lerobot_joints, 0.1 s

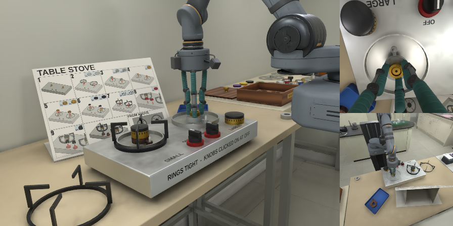R joints -43 43 25 122 -10 39 -47, 483 108 103, 0 0 -100, -60 80 0, 31. Torso joints 800. Camera -94 811 356, 68 -69 -27, -72 -69 -5
{"j1.pos": -43.4, "j2.pos": 43.3, "j3.pos": 24.6, "j4.pos": 121.9, "j5.pos": -10.0, "j6.pos": 38.9, "j7.pos": -46.7, "grip.pos": 25, "t1.pos": 800.0}

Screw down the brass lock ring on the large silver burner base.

{"j1.pos": -46.3, "j2.pos": 47.5, "j3.pos": 25.5, "j4.pos": 120.3, "j5.pos": -10.2, "j6.pos": 39.8, "j7.pos": -21.2, "grip.pos": 0, "t1.pos": 800.0}
